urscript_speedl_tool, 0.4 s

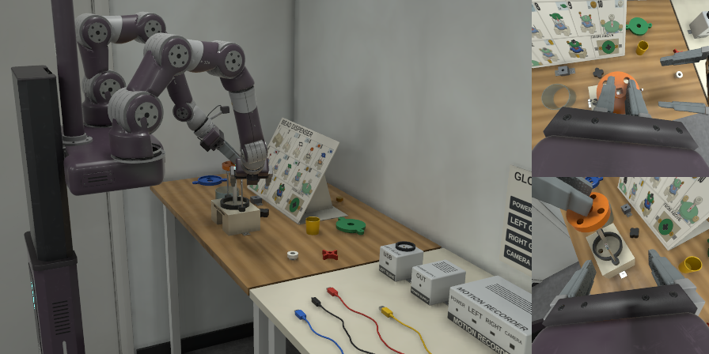R -49 617 1915, -7 64 76, 100 1 9, 94. L -100 573 2017, 69 72 6, 8 0 -100, 22. Base. Camera 803, 0 30 95, 100 0 0

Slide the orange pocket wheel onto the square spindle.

speedl(in_tool([0.000, 0.000, 0.000, 0.00, 0.00, 0.00]), a=5) # right
rq_move(0) # right
speedl(in_tool([-0.011, 0.001, 0.013, 0.01, 0.00, -0.01]), a=5) # left
rq_move(222) # left
set_base([0.000, 0.000, 0.000])
